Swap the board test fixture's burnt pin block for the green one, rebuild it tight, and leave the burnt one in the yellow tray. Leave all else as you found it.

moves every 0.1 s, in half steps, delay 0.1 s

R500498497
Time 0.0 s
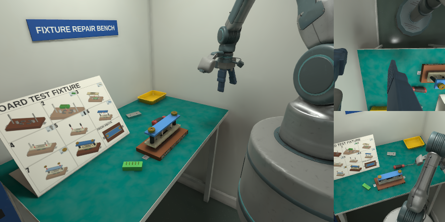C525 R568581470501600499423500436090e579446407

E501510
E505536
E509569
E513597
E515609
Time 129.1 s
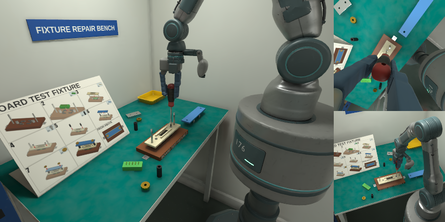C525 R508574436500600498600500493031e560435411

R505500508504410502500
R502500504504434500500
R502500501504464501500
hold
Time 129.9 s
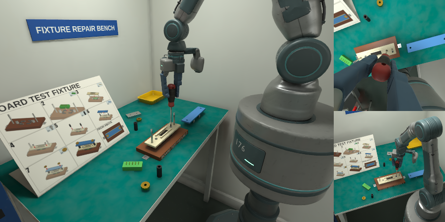C525 R508574437500600500591500542031e560435411

R503492499
R503484499500504500500
R503484493500522500500
R504490486500546500500
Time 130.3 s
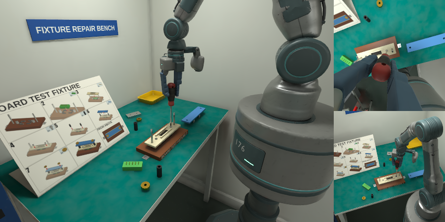C525 R508573437500600500593500536031e562434410

R499496485500576500500
R496496484500600500500
R493496487498610500500
R491496489498610500500
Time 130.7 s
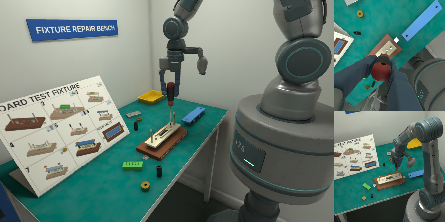C525 R507572434500600500596500472031e561434409

R489496491498610501500
R489496492498612501500
R489496496498612501500
R488496498499612502500
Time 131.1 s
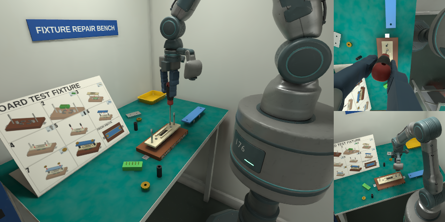C525 R504572433500600500546500411031e560434409

R487496503500612500500
R488496505500612500500
R492496507498612500500
R493496509498612502500
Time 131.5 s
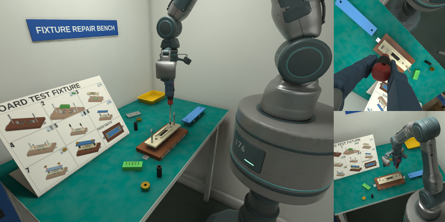C525 R502572434500600500467500406031e558435409

R496496512501612502500
R497496514500612500500
R501496516500612500500
R504496515500612500500
